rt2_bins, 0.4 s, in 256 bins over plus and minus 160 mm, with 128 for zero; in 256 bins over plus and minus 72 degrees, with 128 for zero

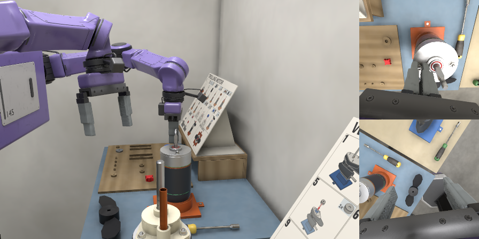R 413 -146 335, 13 -11 -98, -63 -77 0, 94. L 551 95 224, 0 1 -100, -3 -100 -1, 9. Base. Camera 598 -827 535, -3 97 -26, 100 3 0

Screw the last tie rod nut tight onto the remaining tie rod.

0 128 128 128 128 128 128 0 128 128 126 128 128 128 239 128 128 128
